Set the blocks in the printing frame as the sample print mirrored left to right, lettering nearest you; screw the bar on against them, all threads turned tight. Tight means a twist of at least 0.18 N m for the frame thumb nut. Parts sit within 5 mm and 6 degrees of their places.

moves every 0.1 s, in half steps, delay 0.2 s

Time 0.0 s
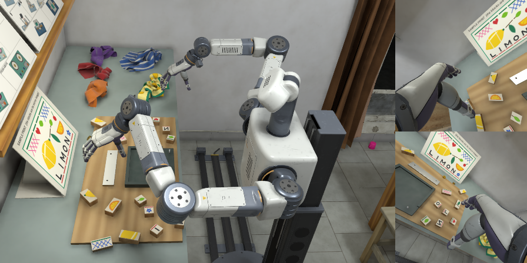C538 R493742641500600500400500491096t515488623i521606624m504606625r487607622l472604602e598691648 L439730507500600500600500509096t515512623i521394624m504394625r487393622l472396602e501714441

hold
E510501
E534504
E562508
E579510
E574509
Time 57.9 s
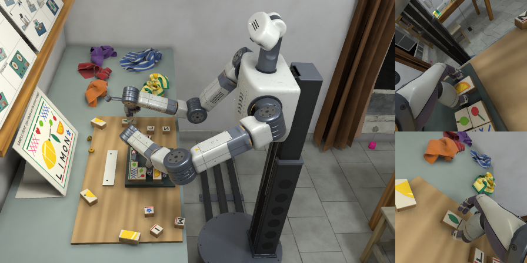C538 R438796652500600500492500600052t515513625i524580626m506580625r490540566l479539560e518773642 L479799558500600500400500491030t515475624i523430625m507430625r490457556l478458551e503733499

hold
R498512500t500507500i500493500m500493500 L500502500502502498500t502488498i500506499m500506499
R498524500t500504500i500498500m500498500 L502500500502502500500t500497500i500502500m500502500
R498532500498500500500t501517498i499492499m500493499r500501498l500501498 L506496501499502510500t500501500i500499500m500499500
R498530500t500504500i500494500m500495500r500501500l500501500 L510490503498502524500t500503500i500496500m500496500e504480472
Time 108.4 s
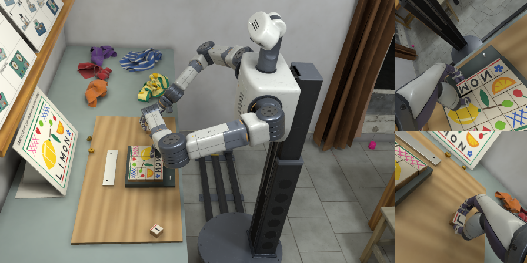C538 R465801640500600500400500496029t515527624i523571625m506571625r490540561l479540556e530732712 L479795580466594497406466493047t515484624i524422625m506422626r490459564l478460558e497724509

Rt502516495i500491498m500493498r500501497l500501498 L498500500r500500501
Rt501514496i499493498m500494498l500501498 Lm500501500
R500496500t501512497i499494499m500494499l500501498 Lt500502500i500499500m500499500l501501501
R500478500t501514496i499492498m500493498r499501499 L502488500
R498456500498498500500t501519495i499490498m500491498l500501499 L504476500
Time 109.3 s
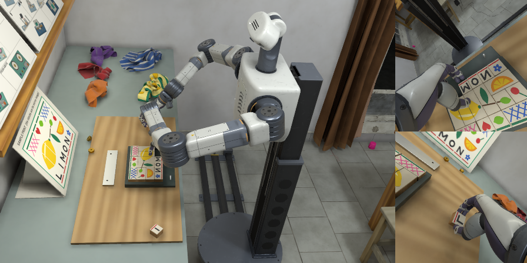C538 R465793640500600499400500494030t516526624i523571625m507572625r490542557l478542551e531729713 L479790580468595497406468492051t515486624i524420626m506420626r490460566l479461560e497722509

R517498441500434498500i499489498 L498500434509450467500e526516432
R520500433500426500500 L499500416511438469500e540514407
R522500428500422500500t501519495i499490498m500491497 L501500400510426477500e558512385
R524498430500424500500t501518495m500492497 L505500396507422489500e575504374
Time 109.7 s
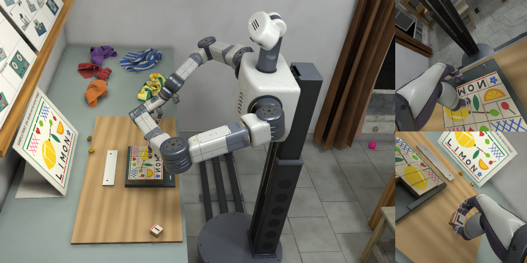C538 R468788632501600500407500462030t516526624i524571625m506571625r490543556l478542551e529726713 L479787572488599496406487470051t515486624i524420626m506420626r490460566l479461560e499724501

R524498430498422500500t501517496i499491498m500492498 L508502390505418494500
R524500430498422500500t501516496i499492498m500493498 L507500392502418498500
R522500432500422500500t501515496 L507500392500418500500
R522500432500422500500e442504453 L507500392500416502500e613474403
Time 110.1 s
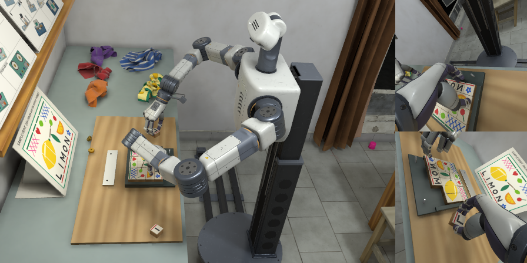C538 R472787617501600500441500419030t516526624i524571625m506571625r490543556l478542551e523726709 L480787550500600500435500424051t515486624i524420626m506420626r490460566l479461560e514725475

R519504439498432500500t501514496m499494498e446506451 L507500392500418500500
R516508451498444500500t501515496 L508500390500418500500
R511510471500464500500m499493498 L507500392500418500500
R507508485500482500500t501517495i499491498 L507500394500418500500
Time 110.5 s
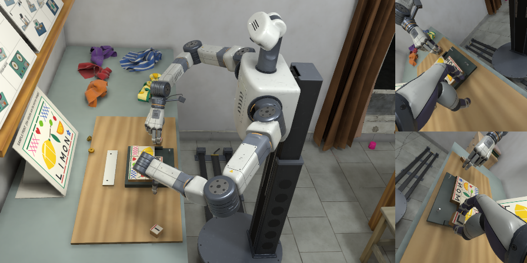C538 R477788603501600500491500400031t516526624i523571625m507571625r490543556l478542551e511727700 L482787528500600500490500400051t515486624i524420626m506420626r490460566l479461560e538721455

R504506496500494500500t502518495m500492498 L507500398500422500500
L509500402500424500500
L507500414500434500500
L504504430498446500500
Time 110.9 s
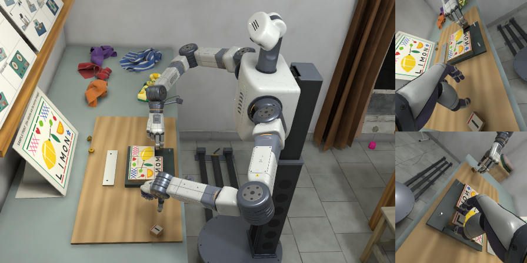C538 R478789598501600500509500400030t516526624i523571625m506571625r490543556l478542551e507729695 L483787505500600500548500412051t515486624i524420626m506420626r490460566l479461560e560714446

L502520452498464500500
R498500500 L503536470500478500500
L501540486500490500500
L498536496
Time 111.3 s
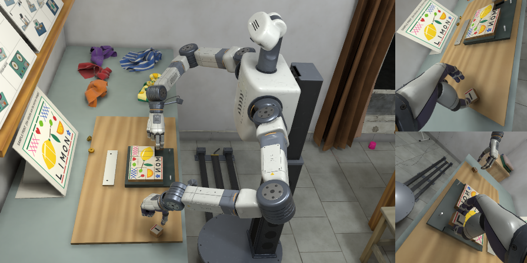C538 R478789599501600500508500400030t516526624i523571625m506571625r490543556l478542551e507729695 L484789490500600500578500438051t515486624i524420626m506420626r490460566l479461560e571710444

L500524500
hold
L500500500
hold
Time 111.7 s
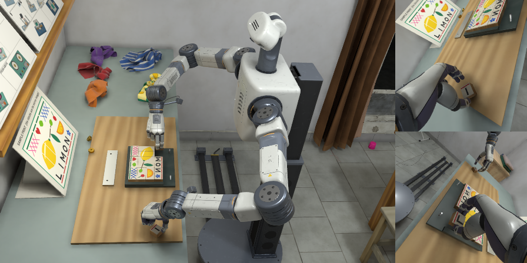C538 R478789598501600500508500400030t516526624i523571625m506571625r490543556l478542551e507729695 L484796488500600500581500441051t515486624i524420626m506420626r490460566l479461560e570712444

Rt501517495m500493498
hold
R500502500 L500506500500498500500t500489500i500511500m500511500
R500508500500498502500 L500516498t501490499i499505500m500505499r500500499l500500499
R500516500 L502528498t500496500i500504500m500504500r500501500l501500500
R500524500500498500500 L500534500t500497500i500504500m500504500r500501500l500500501
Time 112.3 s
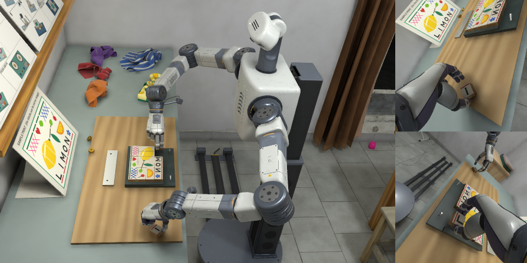C538 R478789598501600500508500400030t516526624i523571625m506571625r490543556l478542551e507729695 L484796488500600500581500441047t515484625i524422626m506422626r490460566l479461560e570712444

R498526502 L500528500t501489498i500508499m500507499r500500499l500500499
R498528502 L500516500t502474492i499515496m499514495r500500497l500500497
R498520504 Lt503470489i498516495m499515494
R496512504 Lt502478493i498512497m499511496r500500497l501499497
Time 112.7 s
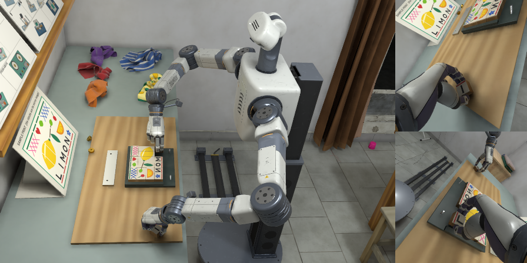C538 R478794599500600500510500400030t516526624i523571625m506571625r490543556l478542551e508731695 L484802488500600500581500442032t515477624i524429626m506429625r490460566l479461560e568714444

R494504503 Lr500500497l501499497
R496502502 Lt502479494m500510497r500500497
Lt502481495i499511498r500500497l500500498
Lt502482496i499510498m500509498r500499497l500500498
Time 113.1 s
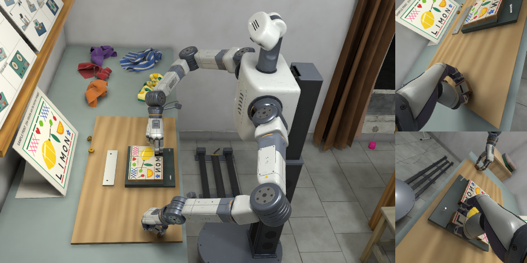C538 R477797599500600500510500400030t516526624i523571625m506572625r490543556l478542551e508732694 L484803488500600500581500442030t515475624i523430625m506430625r490460562l479460556e568714445

Lt502483496i499509498m500508498l500500498
Lt501485496m500507498r500499498l500499498
R498502500t500518495i499490498m500492498 Lt501486497i500507498m500506498
Rt500509498i500495499m500496499 L500492498t501488497r500499498
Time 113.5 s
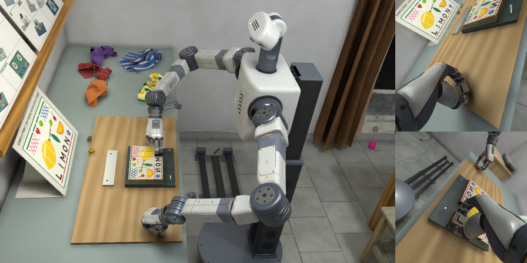C538 R477797599500600500510500400030t516526624i523572625m506572625r490543556l478542551e508732694 L484803488500600500581500442030t515475624i523430625m506430625r490460558l479460553e568714445

Rt501500500i500500501m499500500 L500472500l500499499
Rt500498500i500502500m500502500 L500446502500502502500t501486497r499499499
R500500502t500496500i500504500m500504500 L500428504t501484496i499508498r499498499
R499482506t499492500i500507499m500507500r500499502l500499501 L501436512500508500500t502483496m500508498
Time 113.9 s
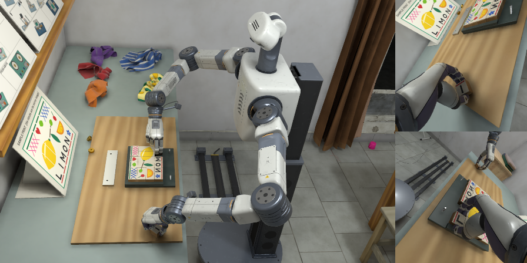C538 R477797599500600500510500400032t517526624i524572626m507572625r490543556l478542551e508732694 L485800488500600500581500442031t515476624i524430625m506430625r490459557l478459551e569713444

R499450516t499492500r500498506l501497503 L500460526500518500500t502481495i499510498m500509497
R492440543t499494500i500502500m500502500r500499505l500499504 L500484546500532498500
R483454579r500499503l500499503 L500494570500548500500t502482495m499509497e453512506
R479476605r500500502l501499505 L500500592500562500500
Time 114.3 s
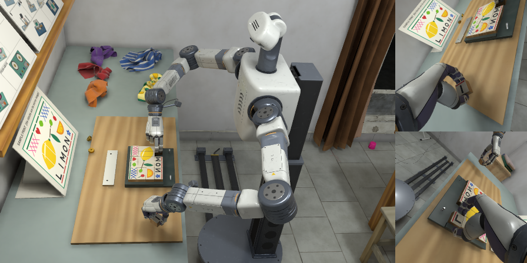C538 R477793601500600500510500400045t516519624i524579625m506579625r490541558l478541552e508730696 L485788491500600500577500437030t515476624i524431625m507430625r490457556l478458551e572710444

R478486615r500500502e552468553 L499498606500570500500t502483496i498509498m499508498
R481492601r500500502l501499504 L500500614500576498500
R486494573r500500502 L500500614500578500500t502484496i499508498
R490496541r500500502 L500502614500580500500t502485496
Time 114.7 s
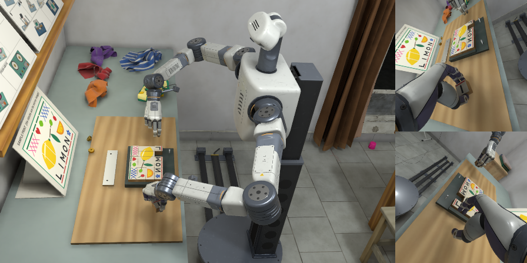C538 R473786620500600500510500400048t516516624i524578625m506578625r490541562l479539558e518724707 L485788509500600500545500411030t515476624i524431625m506430625r490457556l478458551e559714446

R494498520r500500502 L500502616500580500500t501485497m500507498e382528562
L500500618500580500500
Rr500500501 L500500616500578500500
L502500617500580498500t501486497i499507499
